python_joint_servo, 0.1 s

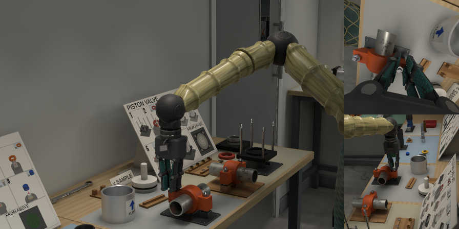R joints 128 42 54 113 112 71 -16, 674 -167 96, 1 1 -100, 97 -25 1, 16. Torso joints 504. Camera 169 1319 683, 31 -92 -23, -95 -31 -2
arm.servo_j([2.227, 0.728, 0.938, 1.978, 1.956, 1.248, -0.283])
arm.gripper.move(0.016)
torso.move(0.504)

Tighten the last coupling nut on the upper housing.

arm.servo_j([2.227, 0.726, 0.935, 1.977, 1.963, 1.248, -0.260])
arm.gripper.move(0.000)
